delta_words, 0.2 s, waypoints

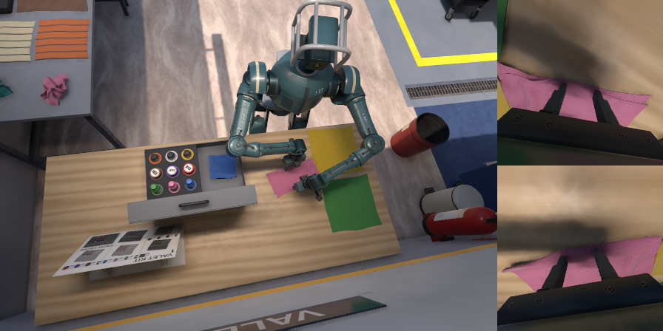R 357 1270 423, 6 99 -16, 93 0 38, 50. L 400 1271 321, -7 99 16, -93 0 -38, 50. Base. Camera 1287, 9 94 32, 99 -10 0

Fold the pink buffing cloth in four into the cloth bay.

R down 5 near 1 tipaway 0 L right 1 down 5 near 1 tipaway 0 B500500500
